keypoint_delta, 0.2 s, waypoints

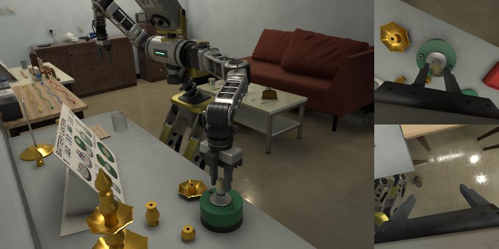R -512 339 1791, 0 100 0, -60 0 80, 110. L 65 491 686, 0 100 0, 69 0 -73, 37. Base. Camera 614, -2 41 91, 100 6 0

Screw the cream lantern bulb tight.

R500500500 L500500500475500527525500473 B500500500
